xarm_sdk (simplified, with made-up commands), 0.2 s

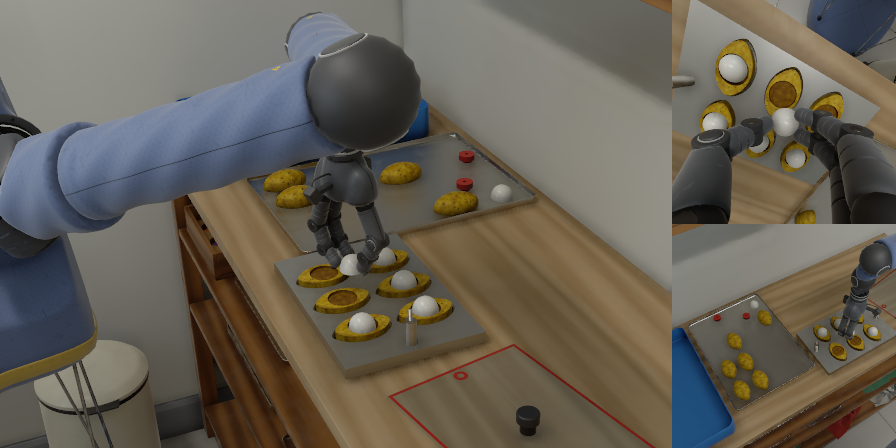R 548 -281 89, 2 1 -100, -27 96 0, 26, tips 0 -25 177, 15 23 178, -15 24 178. Base. Camera -161 -1623 958, 40 79 -47, 87 -48 -6
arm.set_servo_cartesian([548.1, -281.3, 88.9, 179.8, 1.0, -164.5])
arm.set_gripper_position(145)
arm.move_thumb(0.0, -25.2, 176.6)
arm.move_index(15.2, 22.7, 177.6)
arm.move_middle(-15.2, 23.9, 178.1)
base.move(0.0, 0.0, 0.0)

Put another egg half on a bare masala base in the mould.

arm.set_servo_cartesian([524.7, -294.4, 83.6, 179.9, 0.6, -165.0])
arm.set_gripper_position(63)
arm.move_thumb(0.0, -21.2, 175.5)
arm.move_index(15.2, 20.1, 176.8)
arm.move_middle(-15.2, 19.4, 177.0)
